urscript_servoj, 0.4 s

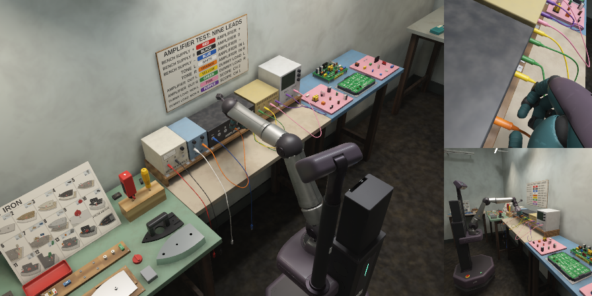R joints 3 33 0 56 -31 77 99, 674 -112 922, 29 11 -95, -2 -99 -12, 8, tips 17 31 107, 18 64 108, 6 44 74, -10 41 65, -22 40 58. Torso joints 416. Base. Camera -484 883 2113, 60 -46 -65, -65 -75 -6
servoj([0.0462, 0.5731, 0.0062, 0.9838, -0.5386, 1.3374, 1.7269])
rq_move(233)
set_thumb([0.017, 0.031, 0.107])
set_index([0.018, 0.064, 0.108])
set_middle([0.006, 0.044, 0.074])
set_ring([-0.010, 0.041, 0.065])
set_little([-0.022, 0.040, 0.058])
set_torso([0.416])
set_base([0.000, 0.000, 0.0000])

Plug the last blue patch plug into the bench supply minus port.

servoj([0.2361, 0.5159, 0.1068, 0.9356, -0.2406, 1.4866, 1.5215])
rq_move(232)
set_thumb([0.016, 0.030, 0.106])
set_ring([-0.010, 0.040, 0.066])
set_little([-0.021, 0.039, 0.060])
